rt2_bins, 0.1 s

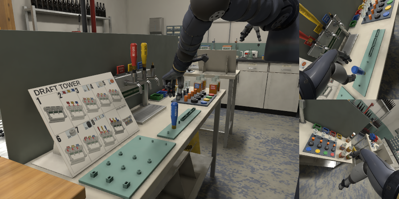R 419 -379 1227, 0 0 -100, 100 0 0, 96, tips 15 -12 123, 21 106 124, 4 106 125, -13 107 122, -28 104 102. L 386 334 987, 0 -1 -100, -95 31 0, 44, tips 15 -17 124, 23 -76 126, 6 -77 125, -10 -40 66, -21 -39 59. Base. Camera -282 1060 1233, 73 -63 -26, -65 -76 0

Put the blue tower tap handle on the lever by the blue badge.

0 128 128 128 128 128 128 0 128 128 128 128 128 128 128 128 128 128 128 128 128 128 128 128 128 128 128 128 128 138 128 128 128 128 128 128 128 128 128 128 128 128 128 128 128 128 128 128
